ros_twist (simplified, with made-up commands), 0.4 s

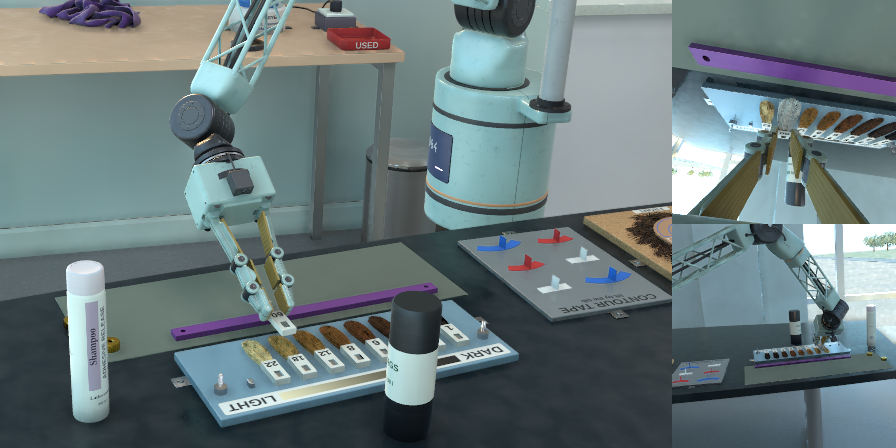R 751 765 79, -15 80 -58, -98 -18 2, 23. Camera 1170 2195 839, -31 -87 -39, -95 32 5

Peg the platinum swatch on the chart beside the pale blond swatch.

twist: {linear: {x: 0.139, y: 0.153, z: -0.017}, angular: {x: -0.01, y: 0.00, z: -0.05}}
gripper: {position: 0.021}
